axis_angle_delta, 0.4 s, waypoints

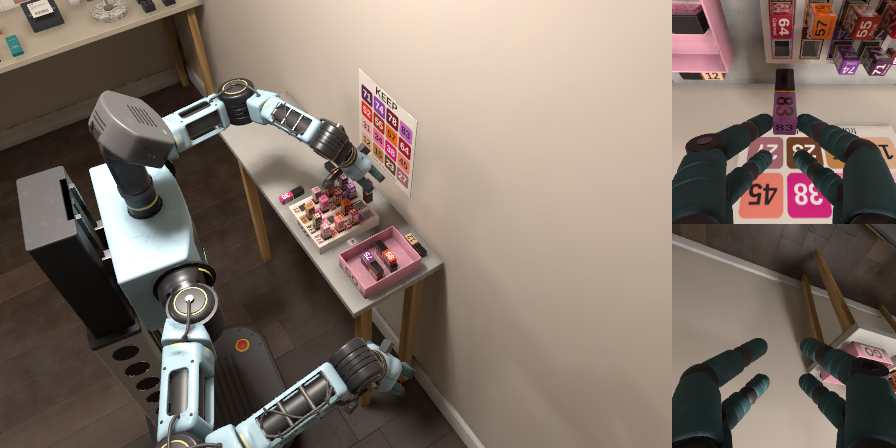R 374 -434 185, 41 22 -88, -48 88 0, 27, tips 19 -22 131, 19 21 131, -19 21 131, -19 -21 131. L 577 46 170, 52 8 -85, -13 99 1, 18, tips 19 17 131, 19 -17 131, -19 -18 131, -19 17 131. Base. Camera 123 -836 1228, 23 58 -78, 91 -42 -4

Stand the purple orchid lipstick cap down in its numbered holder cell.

right position: 0.0 0.1 0.0; gripper: 2.7; thumb: 0.0 0.0 0.0; index: 0.0 0.0 0.0; middle: 0.0 0.0 0.0; ring: 0.0 0.0 0.0
left position: 0.2 -0.2 -0.9; rotation: -0.64 -0.63 -0.44 0.6; gripper: 1.5; thumb: 0.0 -0.2 0.0; index: 0.0 0.2 0.0; middle: 0.0 0.0 0.0; ring: 0.0 -0.1 0.0
base: 0.0 0.0 0.0
